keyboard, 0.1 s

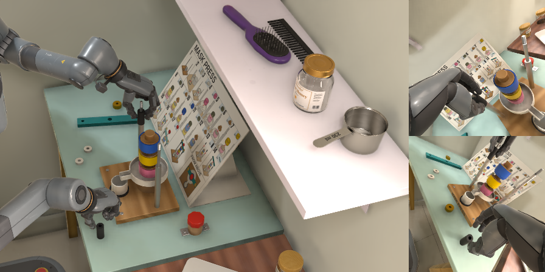R -173 1284 1039, -1 100 0, 66 0 75, 35, tips 16 21 124, 26 73 125, 6 72 125, -13 40 67. L -87 1142 1298, 4 100 -2, -99 3 -16, 20, tips 16 -28 123, 25 -64 125, 6 -64 124, -14 -42 57. Base. Camera 1350, 5 68 73, 100 -8 0

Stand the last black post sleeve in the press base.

R> x6 thumb 0 5 0 index 0 -3 -1 middle 0 -3 0 ring 0 -1 -2 L> a1 r8 w2 j1 z9 thumb 0 -1 0
